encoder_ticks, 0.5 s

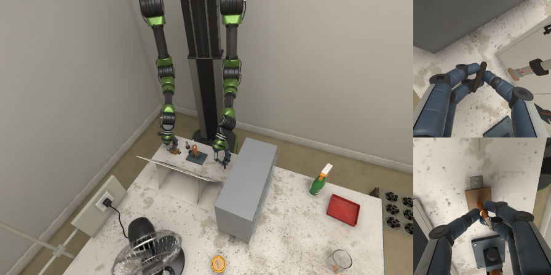R joints -16 8 69 -20 -51 -140, 512 -117 833, -15 4 -99, -95 25 16, 0, tips 0 -10 145, 12 11 147, -12 2 144. L joints 3 7 73 38 -38 95, 624 237 884, 40 21 -89, 62 -78 9, 0, tips 0 8 145, 12 -12 147, -12 -3 144. Torso joints 804. Base. Camera 1327 387 1915, -64 -21 -74, -20 97 -10
1867,2135,2836,1823,1465,452,0,0,-10,145,12,11,147,-12,2,144,2086,2123,2877,2476,1611,3128,0,0,8,145,12,-12,147,-12,-3,144,804,0,0,2048

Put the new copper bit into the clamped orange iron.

1812,2136,3053,1837,1241,430,0,0,-4,142,12,1,144,-12,2,143,2086,2123,2876,2477,1611,3128,0,0,2,142,12,0,143,-12,-2,144,804,0,0,2048
